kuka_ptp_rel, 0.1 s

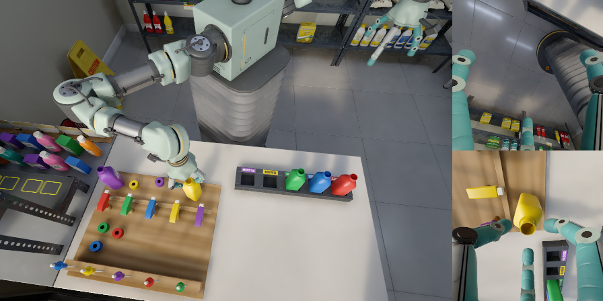R joints 77 107 -78 132 -120 104 81, 232 -485 181, 1 1 -100, -2 100 1, 49, tips 0 -32 146, 28 16 146, -28 17 146. L joints 127 38 -99 97 -104 126 -75, 450 199 416, 0 0 -100, 0 -100 0, 142, tips 0 82 147, 71 -41 147, -71 -41 147. Torso joints 453. Base. Camera 526 -591 879, -34 34 -88, 72 69 -1

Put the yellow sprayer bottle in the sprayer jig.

R: PTP_REL {A1 0.01, A2 0.05, A3 -0.01, A4 0.03, A5 0.02, A6 -0.03, A7 -0.01}
R: GRIP(49.4)
L: PTP_REL {A1 0.02, A2 0.02, A3 0.03, A4 0.06, A5 0.01, A6 0.01, A7 0.05}
